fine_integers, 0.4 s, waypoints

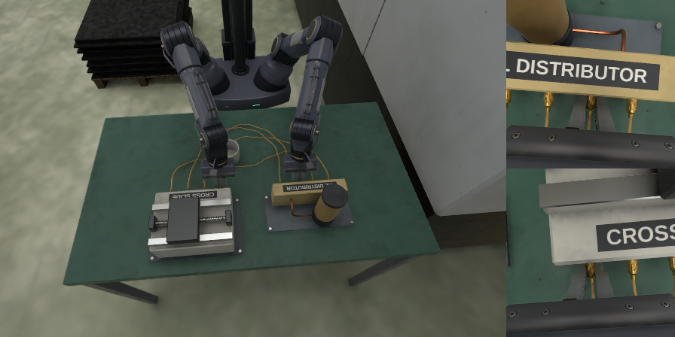R 648 -111 905, 35 -1 -94, 0 -100 1, 12. L 648 168 905, 36 0 -93, 0 -100 0, 12. Base. Camera 1098 -37 1785, -51 5 -86, 9 100 0
64786,-11126,90511,30817,-13,5586,1194,64819,16786,90496,30885,-65,5727,1194,0,0,0

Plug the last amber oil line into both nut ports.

64621,-11112,90316,30842,-3,5418,2794,64654,16797,90294,30921,-73,5575,2793,-35,-1,2
